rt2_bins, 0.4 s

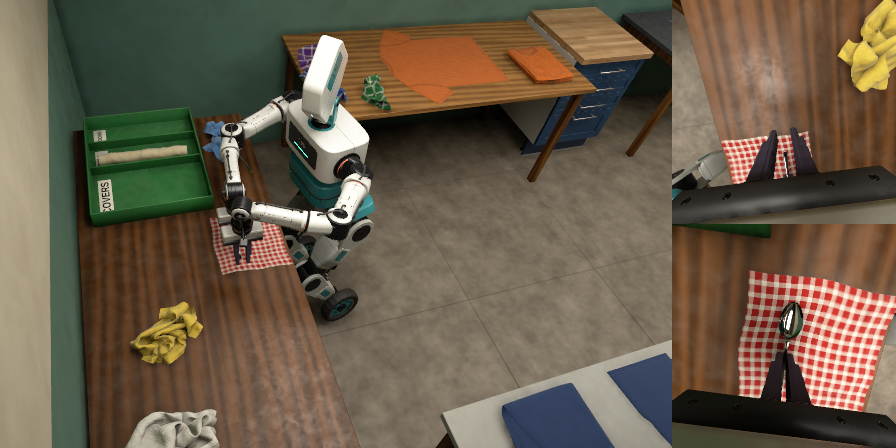R 473 106 26, 0 0 -100, -97 25 0, 7. L 531 280 138, 0 0 -100, 97 -25 0, 24. Base. Camera 1013 1286 1606, -44 -51 -74, -84 54 12

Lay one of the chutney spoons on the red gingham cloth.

0 128 128 122 128 128 128 255 128 128 128 128 128 128 207 128 128 128
